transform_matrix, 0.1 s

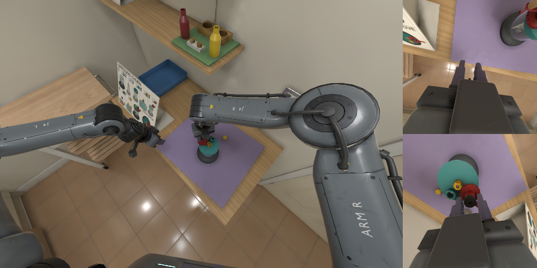R 498 36 1063, 0 0 -100, -42 91 0, 34. L 455 247 1065, 26 -17 -95, -55 -83 0, 24. Base. Camera 221 8 1683, 43 6 -90, 13 -99 0
right matrix: -0.907 -0.422 0.001 0.498 -0.422 0.907 -0.002 0.036 -0.001 -0.002 -1.000 1.063; gripper: 0.034
left matrix: 0.792 -0.554 0.256 0.455 -0.526 -0.833 -0.175 0.247 0.310 0.004 -0.951 1.065; gripper: 0.024
base: 0.000 0.000 0.000

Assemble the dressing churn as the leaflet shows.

right matrix: -0.623 -0.782 0.002 0.498 -0.782 0.623 -0.001 0.036 -0.001 -0.002 -1.000 1.063
